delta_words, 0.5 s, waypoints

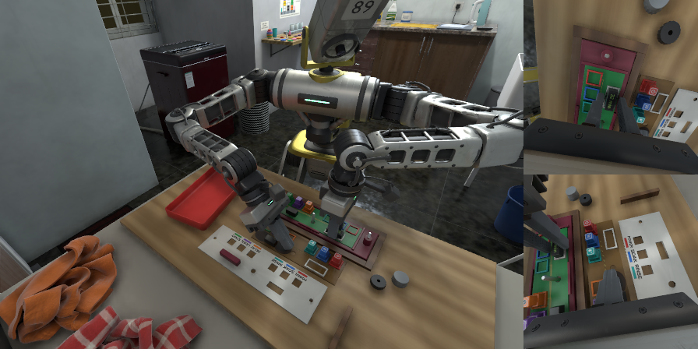R 44 473 374, 49 79 -37, -59 -1 -81, 0. L 157 455 399, 0 100 0, -60 0 -80, 25. Base. Camera 508, -2 60 80, 100 3 0

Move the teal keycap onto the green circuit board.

R left 2 down 20 away 2 tipaway 2 tipleft 1 open 1 L left 44 up 15 near 27 tipaway 0 B500500500
